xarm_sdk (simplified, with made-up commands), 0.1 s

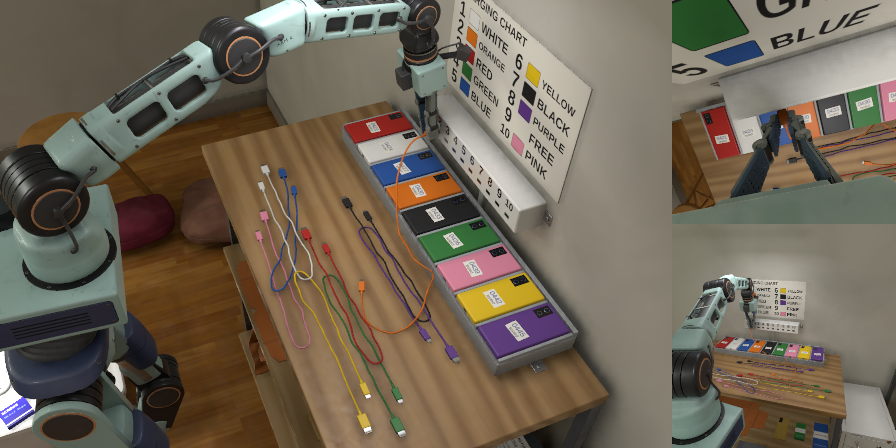R 743 205 183, 19 2 -98, 10 -100 0, 15. Base. Camera 240 -873 1087, 19 68 -71, 96 -28 -1
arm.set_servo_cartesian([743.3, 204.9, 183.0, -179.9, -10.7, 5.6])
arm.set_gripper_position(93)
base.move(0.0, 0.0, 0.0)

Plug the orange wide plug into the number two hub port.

arm.set_servo_cartesian([752.0, 205.9, 183.8, -179.9, -11.9, 5.6])
arm.set_gripper_position(0)
